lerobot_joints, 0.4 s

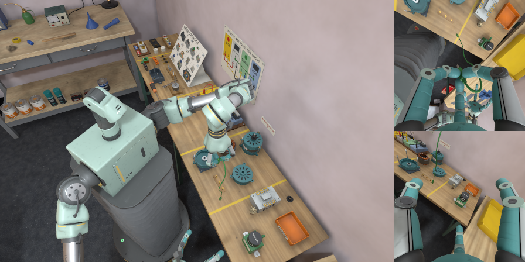R joints 46 43 -34 107 -94 72 -143, 503 -86 302, 15 93 -34, 97 -20 -11, 142, tips 0 -82 147, 71 41 147, -71 41 147. L joints 110 43 -68 121 -116 138 63, 375 182 432, 12 -5 -99, 86 51 8, 8, tips 0 14 133, 6 -3 137, -13 -6 133. Torso joints 418. Base. Camera 600 -253 1220, -37 50 -78, 81 59 0
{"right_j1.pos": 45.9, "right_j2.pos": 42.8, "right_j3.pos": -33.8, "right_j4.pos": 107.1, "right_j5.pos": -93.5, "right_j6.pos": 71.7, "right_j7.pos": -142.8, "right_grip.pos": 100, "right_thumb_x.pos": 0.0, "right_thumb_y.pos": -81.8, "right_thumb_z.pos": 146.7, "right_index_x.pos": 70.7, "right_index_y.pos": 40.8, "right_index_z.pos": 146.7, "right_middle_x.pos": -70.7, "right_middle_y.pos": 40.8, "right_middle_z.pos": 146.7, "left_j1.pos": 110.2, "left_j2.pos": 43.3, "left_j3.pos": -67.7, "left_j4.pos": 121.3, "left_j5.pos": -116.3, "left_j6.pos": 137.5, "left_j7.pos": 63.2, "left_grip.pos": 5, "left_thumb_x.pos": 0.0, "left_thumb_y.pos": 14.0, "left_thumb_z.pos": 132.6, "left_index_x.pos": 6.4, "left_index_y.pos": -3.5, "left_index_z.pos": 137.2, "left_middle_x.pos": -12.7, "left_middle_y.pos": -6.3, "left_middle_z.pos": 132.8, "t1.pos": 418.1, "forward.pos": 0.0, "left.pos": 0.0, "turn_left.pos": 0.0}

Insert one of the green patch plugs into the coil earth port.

{"right_j1.pos": 45.9, "right_j2.pos": 42.8, "right_j3.pos": -33.8, "right_j4.pos": 107.0, "right_j5.pos": -93.5, "right_j6.pos": 71.7, "right_j7.pos": -142.8, "right_grip.pos": 100, "right_thumb_x.pos": 0.0, "right_thumb_y.pos": -81.8, "right_thumb_z.pos": 146.7, "right_index_x.pos": 70.7, "right_index_y.pos": 40.8, "right_index_z.pos": 146.8, "right_middle_x.pos": -70.7, "right_middle_y.pos": 40.8, "right_middle_z.pos": 146.8, "left_j1.pos": 123.5, "left_j2.pos": 43.3, "left_j3.pos": -64.4, "left_j4.pos": 112.5, "left_j5.pos": -114.9, "left_j6.pos": 139.9, "left_j7.pos": 57.2, "left_grip.pos": 0, "left_thumb_x.pos": 0.0, "left_thumb_y.pos": 2.2, "left_thumb_z.pos": 123.4, "left_index_x.pos": 1.0, "left_index_y.pos": -0.2, "left_index_z.pos": 133.2, "left_middle_x.pos": 0.0, "left_middle_y.pos": 6.0, "left_middle_z.pos": 119.6, "t1.pos": 418.3, "forward.pos": 0.0, "left.pos": 0.0, "turn_left.pos": 0.0}
